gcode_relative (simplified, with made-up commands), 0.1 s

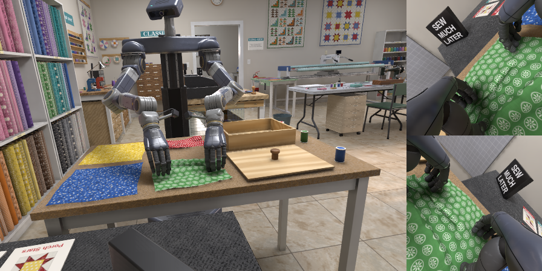R 695 -95 25, 1 1 -100, 97 25 1, 60, tips 15 9 124, 21 84 125, 4 84 126, -13 85 122, -28 87 109. L 701 75 15, 1 0 -100, -96 27 -1, 43, tips 15 -18 124, 21 -77 125, 4 -76 125, -13 -74 122, -28 -76 109. Base. Camera 1487 -72 360, -95 15 -28, 17 98 -5

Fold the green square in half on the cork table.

T1 G91 G1 X0.0 Y0.0 Z0.0 A0.0 B0.0 C0.0 S59.8
T2 G91 G1 X0.0 Y0.0 Z0.0 A0.0 B0.0 C0.0 S53.9
T2 M100 (thumb) 0.1 1.1 -0.1
T2 M100 (index) 0.5 -0.9 0.0
T2 M100 (middle) 0.0 -1.1 0.0
